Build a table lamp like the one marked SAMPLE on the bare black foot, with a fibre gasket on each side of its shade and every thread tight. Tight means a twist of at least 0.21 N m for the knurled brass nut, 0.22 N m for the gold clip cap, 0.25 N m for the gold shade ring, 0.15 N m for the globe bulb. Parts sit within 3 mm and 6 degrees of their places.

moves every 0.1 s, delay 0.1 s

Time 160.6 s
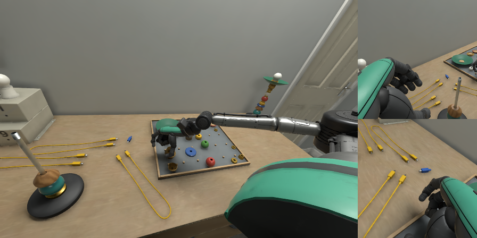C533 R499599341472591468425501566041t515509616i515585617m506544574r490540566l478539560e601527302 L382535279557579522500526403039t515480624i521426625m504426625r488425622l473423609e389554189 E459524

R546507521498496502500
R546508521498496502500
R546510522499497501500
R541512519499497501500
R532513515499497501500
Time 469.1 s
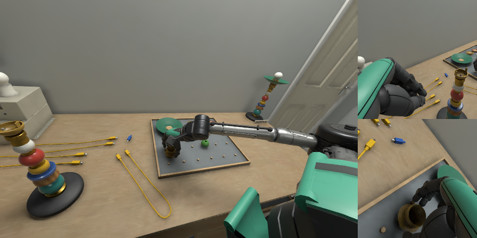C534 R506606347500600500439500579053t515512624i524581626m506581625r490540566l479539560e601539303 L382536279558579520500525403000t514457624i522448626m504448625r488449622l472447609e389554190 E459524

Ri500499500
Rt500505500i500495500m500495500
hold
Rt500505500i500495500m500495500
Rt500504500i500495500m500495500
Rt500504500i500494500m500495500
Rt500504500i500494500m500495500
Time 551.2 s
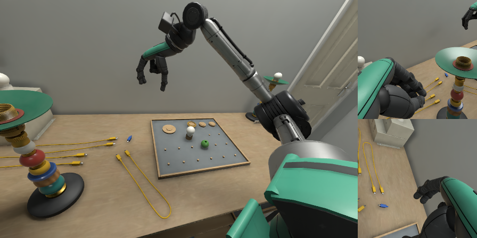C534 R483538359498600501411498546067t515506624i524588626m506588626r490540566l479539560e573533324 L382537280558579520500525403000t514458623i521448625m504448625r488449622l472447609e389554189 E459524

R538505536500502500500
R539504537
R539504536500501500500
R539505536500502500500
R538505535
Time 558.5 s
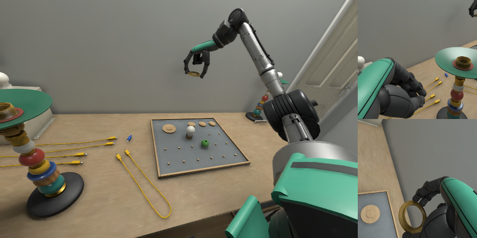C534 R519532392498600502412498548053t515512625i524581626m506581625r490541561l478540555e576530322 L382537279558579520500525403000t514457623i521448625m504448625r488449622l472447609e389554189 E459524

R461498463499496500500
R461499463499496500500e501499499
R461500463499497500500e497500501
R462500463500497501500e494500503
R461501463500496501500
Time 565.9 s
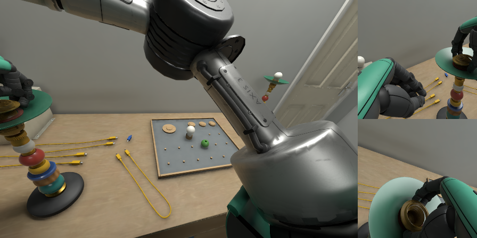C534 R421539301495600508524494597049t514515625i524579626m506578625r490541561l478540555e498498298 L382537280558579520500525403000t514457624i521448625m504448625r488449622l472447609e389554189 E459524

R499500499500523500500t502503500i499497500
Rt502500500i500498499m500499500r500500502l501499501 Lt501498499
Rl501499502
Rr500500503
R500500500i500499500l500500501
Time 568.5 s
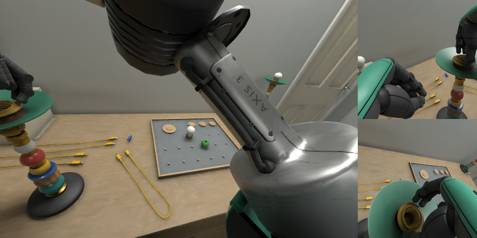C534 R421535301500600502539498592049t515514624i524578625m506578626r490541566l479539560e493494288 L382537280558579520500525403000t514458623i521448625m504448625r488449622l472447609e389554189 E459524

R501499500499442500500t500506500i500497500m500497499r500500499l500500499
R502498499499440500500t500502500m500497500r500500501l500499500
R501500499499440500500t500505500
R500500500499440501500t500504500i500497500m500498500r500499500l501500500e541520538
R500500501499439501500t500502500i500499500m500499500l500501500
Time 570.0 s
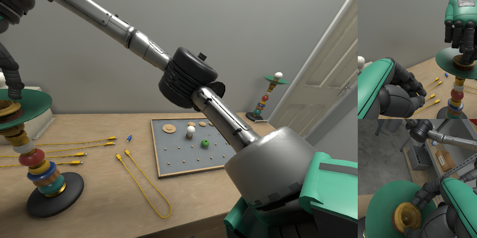C534 R421534301498600498459498409040t515519624i524574625m506575625r490540566l478540560e505517316 L382537279558579520500525403000t514457623i521448625m504448625r488449622l472447609e389554189 E459524

hold
hold
R500500499
hold
hold
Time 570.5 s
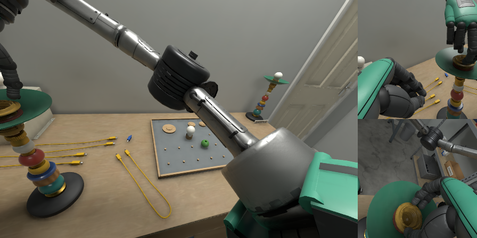C534 R421534301499600498468498405040t515519624i524574625m506575625r490540566l478540560e500517312 L382537279558579520500525403000t514457623i521448625m504448625r488449622l472447609e389554189 E459524

hold
R500500500
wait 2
R500504499
R500508499500501500500e506503504
R501507500500509500500e512502510
R501504501500519500500t500501500e520501515
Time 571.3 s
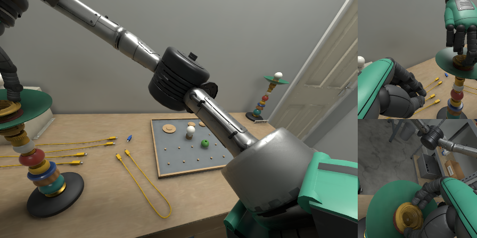C534 R420536301499600499466498406041t515518624i524574625m506575625r490540566l478540560e502517314 L382537279558579520500525403000t514457623i521448625m504448625r488449622l472447609e389554189 E459524

R500505501500537500500e536502523
R500505501500552499500m500499501e548496524
R501505501500558500500t501502500e545486517
R500506500500559500500e538478507
R501507500500558500500e527471498
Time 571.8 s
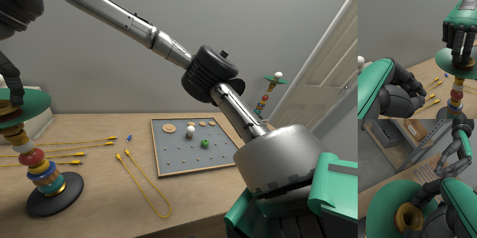C534 R420536301498600500414498449041t514518624i524574625m507575625r490540566l478540560e518514322 L382537279558579520500525403000t514457623i521448625m504448625r488449622l472447609e389554189 E459524

R501507500499557500500t502502500e513468490
R500507500499557499500t502503500m499498501e499465482
R500507500500559499500e485465475
R500507499500561498500e472469469
R500507500500562499500t502502500m500497501e463475464
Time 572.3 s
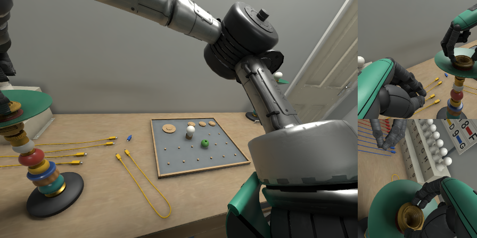C534 R420536301497600501419497559041t514519624i524574625m506576625r490540566l478540560e520494312 L382537280558579520500525403000t514457623i521448625m504448625r488449622l472447609e389554189 E459524

R500508500500561499500m500496501e458484462
R500508500500561498500t502502500e452494460
R499507499500561498500m500496501e449508462
R499507499500560499500m500496500e448522468
R499508499500549499500t501502500e460519470
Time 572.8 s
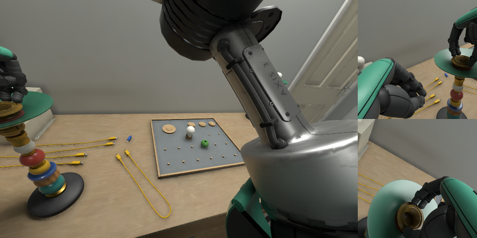C534 R420535301499600502517499598040t516520624i524574625m506576626r490540566l478540560e497493293 L382537280558579520500525403000t514457623i521448625m504448625r488449622l472447609e389554190 E459524

R500508499500533498500m500495500e475507470
R500505498500512499500
R499500499500492500500e505497505
R499499500499470500500t499502500e519500530
R500499501499452500500m500497499e533502546
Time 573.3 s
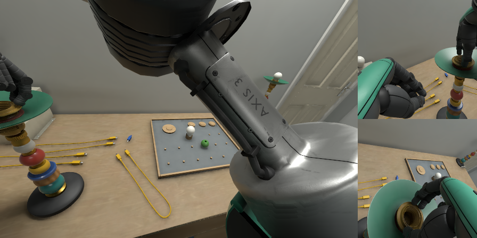C534 R421535301501600502548498588039t517520624i524574625m506573626r490540566l478540560e492494286 L382537280558579520500525403000t514457623i521448625m504448625r488449622l472447609e389554189 E459524

R501499500499443501500
R501499500499440501500t498501500m500499499
R500500499499440500500e545508539
R500500499500440500500m501501500
R500500500499439500500m501501500
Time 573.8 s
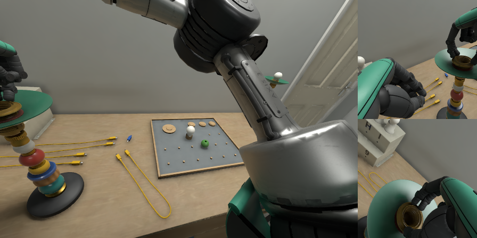C534 R420535301499600501452499588038t515520625i524574625m506571625r490540566l478540560e512496309 L382537279558579521500525403000t514457623i521448625m504448625r488449622l472447609e389554189 E459524

R500500500499439500500t500499500m501502500e528530529
R500500500499440501500
R500499500498442501500
R500499501498443500500
R500499501499442500500m499501500e477524500
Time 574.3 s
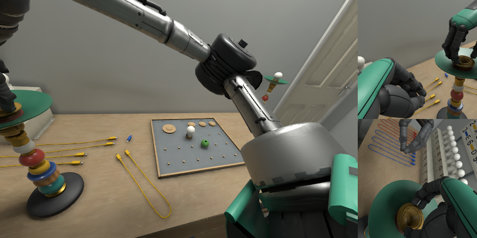C534 R421535301498600501401499487039t515520625i524574625m507574625r490540566l478540560e521514323 L382537279558579520500525403000t514457623i521448625m504448625r488449622l472447609e389554189 E459524

R499500501499441500500
R499499500498440500500
R500502499498448500500
R500506499499463500500
R500507499500484499500
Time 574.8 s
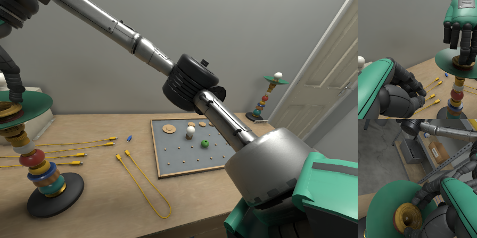C534 R420535301498600499451498413040t515519625i524574625m506575625r490540566l478540560e505520317 L382537280558579520500525403000t514457623i521448625m504448625r488449622l472447609e389554189 E459524

R501505499500505499500e504499504
R501504500500526499500e524500517
R500504500500545499500e541500524
R500505500500557499500t501502500m500500501e546494522
R501505500499560499500e541485514
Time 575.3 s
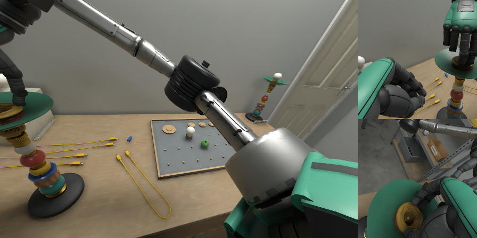C533 R420537301498600500434498424041t514518625i524574625m506574624r490540566l478540560e510520320 L382537280558579521500525403000t514457623i521448625m504448625r488449622l472447609e389554189 E459524

R501505500499559500500t502502500
R500506499500558500500m500499502
R500507499500559499500t502502500
R500507500499561499500e491465481
R500507500499562499500e478466474
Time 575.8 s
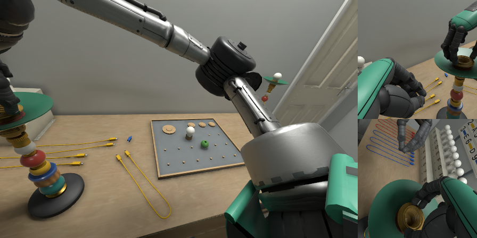C533 R420537301497600501405497531041t514519625i524574625m506576625r490540566l478540560e522504319 L382537280558579520500525403000t514457623i521448625m504448625r488449622l472447609e389554189 E459524

R500507500500562499500t502502499e467473469
R500508500500562499500m500497501e459477463
R500508500500562499500e456483458
R500507500500561498500e453495458
R499507500500561498500t500501500m500496500e450512462 Lt501498499
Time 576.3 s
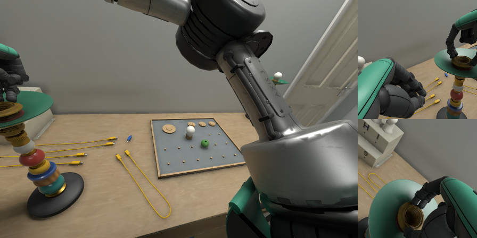C534 R420536301498600501475498597041t516520624i524574625m507576626r490540566l478540560e508493304 L382537280558579520500525403000t514457623i521448625m504448625r488449622l472447609e389554189 E459524

R499508499500555499500t500501501e457511461
R500508499500541499500t500502501e472503463
R500507499500525500500t500502501e484499472
R499507499500511500500m499496501e493499486
Rt498502500
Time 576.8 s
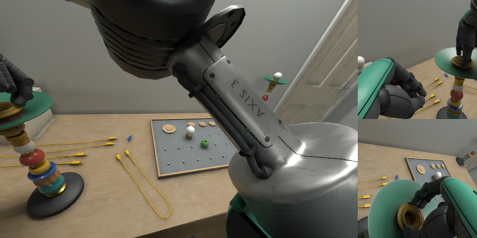C534 R420536301500600502556498583041t517519625i524574625m507575625r490540566l478540560e490494284 L382537280558579520500525403000t514458623i521448625m504448625r488449622l472447609e389554189 E459524

hold
hold
R500503499499492500500e505499509
R500499499499481500500t498502500e513498520
R500498500500464500500t497502500e524498534
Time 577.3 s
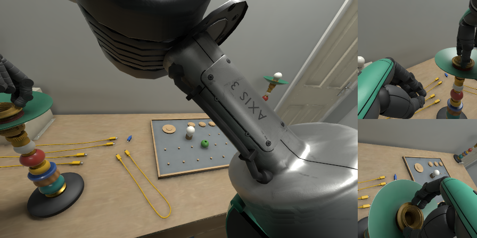C534 R421536301501600501549498587039t516520625i524574625m506574626r490540566l478540560e493494288 L382537280558579520500525403000t514458623i521448625m504448625r488449622l472447609e389554189 E459524

R500498501500449501500m500497499
R501498500499442501500m500498499e545493541
R501499499499440500500t499501499m500499499
R501500500500440500500m500501499
R500500500499440501500t501499500
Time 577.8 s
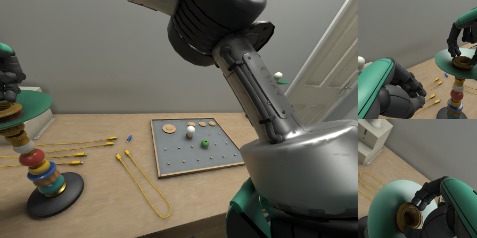C534 R420535301500600502456498590037t514521624i524574625m506572625r490540566l478540560e514494309 L382537279558579521500525403000t514458623i521448625m504448625r488449622l472447609e389554189 E459524

R500500500499440500500t501498500m501502500 Lt501497500
R500499501499440500500e526532528
R500499501498441500500m500502501
R500499501498442501500 Lt501497499
R500500501498442501500
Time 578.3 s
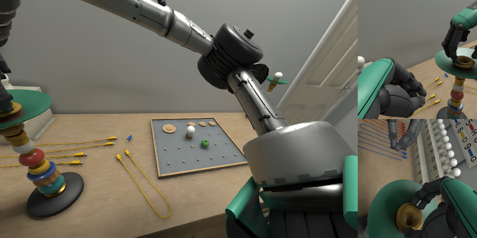C534 R421535300499600501401499512039t515519624i524574625m507574625r490540566l478540560e524507321 L382537279558579520500525403000t514457624i521448625m504448625r488449622l472447609e389554189 E459524

R499500501499442500500e474523498
R499500500499442500500
R499499499499441500500e452507478
R500504499499452499500
R500507499499469499500
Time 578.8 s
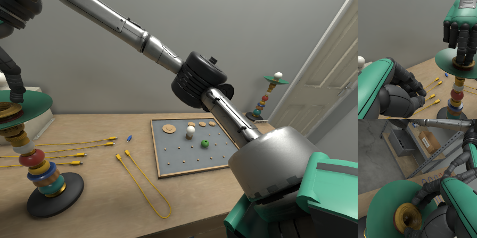C534 R420535301498600500441498419040t515519624i524574625m506574626r490540566l478540560e509519318 L382537280558579520500525403000t514457624i521448625m504448625r488449622l472447609e389554189 E459524

R500507500499491499500
R500504500500510499500e509500507
R501503500500532499500e529501520
R501503500500550499500
R501504500500559500500
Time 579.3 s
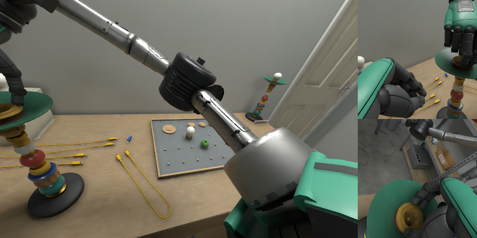C533 R420537301499600499446498416041t514518624i524574625m506575625r490540566l478540560e507520318 L382537280558579520500525403000t514457624i521448625m504448625r488449622l472447609e389554189 E459524

R500504500500560500500t501502500
R500505500500559499500t501502501e527473501 Le499500500
R500505500500559499500e516466493
R500506500500559500500e502465486
R500506500500560500500t502502500m500498501e488466479
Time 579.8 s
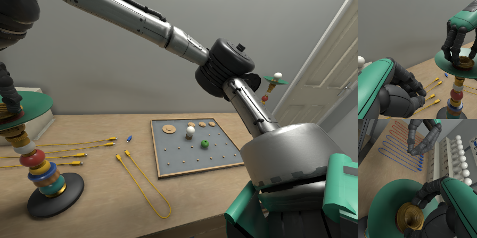C534 R420537301498600500400498506041t514519625i524574625m506576625r490540566l478540560e524509322 L382537280558579520500525403000t514457624i521448625m504448625r488449622l472447609e389554189 E459524

R500506500500561499500e474469472
R499506500500562499500e464475467
R499506500500562499500m500497501e458479461 Lt501498499
R500506499500562499500e455486457
R500506499501562499500t502502499m500497500e452501460
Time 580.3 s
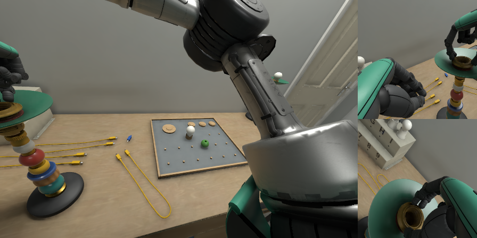C534 R420536301499600501470499595041t515519625i524574625m506576625r490540566l478540560e507492302 L382537280558579520500525403000t514458623i521448625m504448625r488449622l472447609e389554189 E459524

R499506499501561499500m500496500e450515463
R499507499500551499500e461511463
R499507499500536499500e476503465
R499506499500520500500t500502500m500495500e487499476
R499506499500508500500e495500490
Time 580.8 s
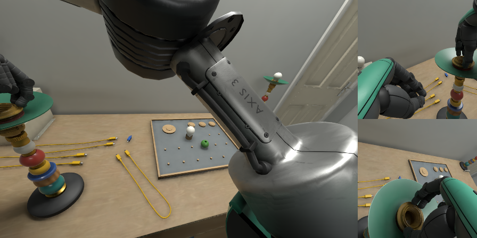C534 R420536301501600501554498584041t516519624i524574625m507576625r490540566l478540560e490495285 L382537280558579520500525403000t514458623i521448625m504448625r488449622l472447609e389554189 E459524

hold
hold
R499505500500499500500m499495500
R499501499500492500500t499502501e506498507
R499497499500481500500m499494500e513497518
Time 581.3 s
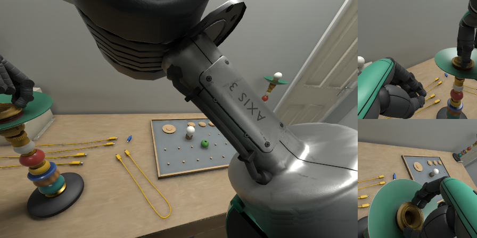C534 R420536301501600502556498583041t516519624i524574625m507575625r490540566l478540560e490495284 L382537280558579520500525403000t514458623i521448625m504448625r488449622l472447609e389554189 E459524

R500496501500464501500e525497535
R500497501499449501500t498501500m500497499e539492541
R501499500499442501500t499499500
R501499499500440501500m500500499
R501499500499440500500m501501500
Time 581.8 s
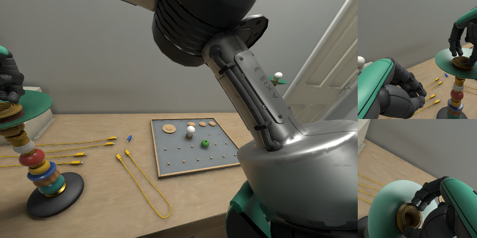C534 R420535301500600502488498599037t515521625i524574625m506571625r490540566l478540560e505492300 L382537279558579520500525403000t514458623i521448625m504448625r488449622l472447609e389554189 E459524

R500499500499440500500m501502500
R500500500499440500500e534528534
R501500500499440501500m500502500
R500499500499441501500m500502500
R500500501499442500500
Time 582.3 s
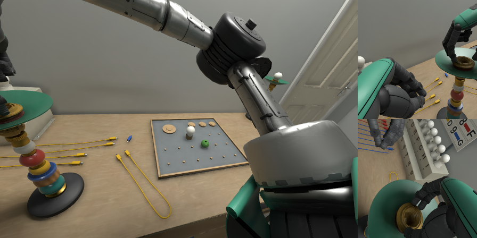C534 R421535300498600501403498522039t515520625i524574625m507573625r490540566l478540560e524508321 L382537280558579520500525403000t514458623i521448625m504448625r488449622l472447609e389554189 E459524

R499500502498443500500e485528506
R499500501498443500500
R499499500498441500500
R499500499499441499500e452508478 Lt501497500
R500504499499452499500
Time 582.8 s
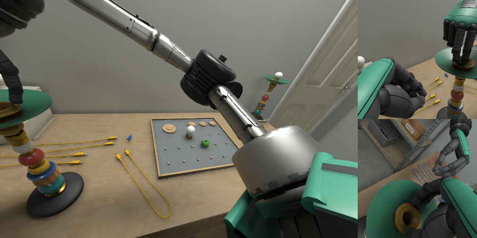C534 R421534301498600500425498434040t515520625i524574625m507574625r490540566l478540560e514518321 L382536279558579520500525403000t514458623i521448625m504448625r488449622l472447609e389554189 E459524

R500506499499468500500 Lt501497499
R500507499499490499500e493501494
R501504499500510499500t500500499
R501502500500532499500
R500502500500550499500
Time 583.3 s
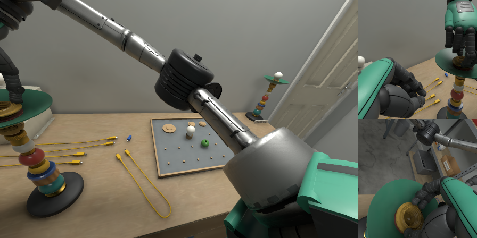C534 R421536300498600499453498412041t514518624i524574625m507575625r490540566l478540560e508518318 L382536279558579520500525403000t514457623i521448625m504448625r488449622l472447609e389553189 E459524

R501502500500559499500t502502500
R501503499500560500500m499500501
R500504499500559500500m499499501
R500504499499559500500
R500504500500559500500e501466486
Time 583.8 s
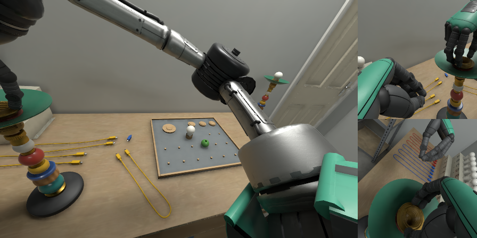C534 R421536301498600500401498485041t515519624i524574625m506575625r490540566l478540560e523512323 L382536279558579520500525403000t514458623i521448625m504448625r488449622l472447609e389554189 E459524

R500505500500561500500e488465479
R500505500500562500500m500498501e475467472
R499505500500562499500e464473466
R499505500500562499500e458478460
R500505500500561499500m500497500e455486457
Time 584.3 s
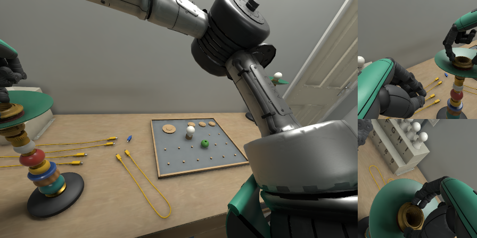C534 R420537301498600501450498587041t515519624i524574625m506576625r490540566l478540560e511494307 L382537280558579520500525403000t514458623i521448625m504448625r488449622l472447609e389554189 E459524

R500505500501561499500e452501460
R500505500500561499500e450514463
R500505499500552499500e460511462
R500505499500536499500e474502464
R500505499501520499500m499498501e487499475
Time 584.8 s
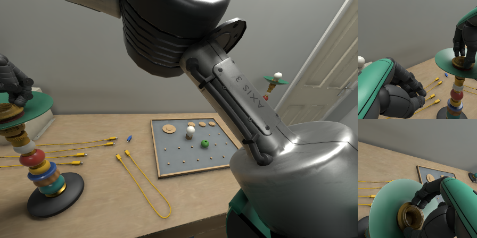C534 R420537301500600501541499591040t515519624i524574625m507574625r490540566l478540560e493495290 L382537280558579520500525403000t514458623i521448625m504448625r488449622l472447609e389554189 E459524

Re494500489
R500504499500502500500
hold
Rt499501500
R500502499500495500500
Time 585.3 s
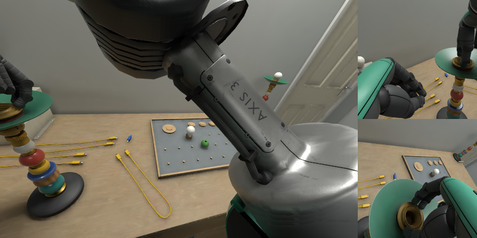C534 R420536301501600502556498583040t516519624i524574625m506574625r490540566l478540560e490494284 L382537280558579520500525403000t514458623i521448625m504448625r488449622l472447609e389554189 E459524

R500497499500487500500e509498513
R500496500500472500500t498501500e519500530
R500496501499454501500
R501497501499444501500t500499500m501500499
R502499500500441501500m501501499
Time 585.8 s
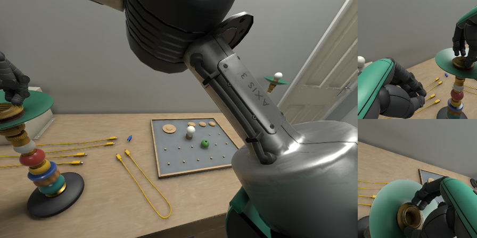C534 R420536301500600501518499598038t515520624i524574625m506573626r490540566l478540560e498493294 L382537279558579521500525403000t514458623i521448625m504448625r488449622l472447609e389554189 E459524

R501500499500440500500
R500500500499440500500m500501500
R500500500499440500500m500501500e538524535
R501499501499440500500
R501499500499440500500
